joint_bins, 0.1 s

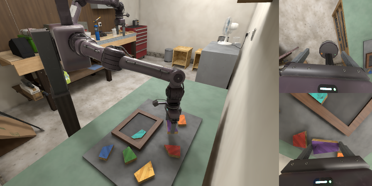R joints 88 84 -108 52 -73 12 89, 336 -707 88, 0 0 -100, 49 87 0, 90. L joints 149 16 -131 87 -78 57 145, 495 130 434, 0 0 -100, 0 -100 0, 110. Torso joints 755. Base. Camera -109 -1083 638, 47 71 -53, 83 -55 -1

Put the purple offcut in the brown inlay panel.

128 143 132 151 128 120 99 188 128 128 128 128 128 128 128 255 128 128 128 128
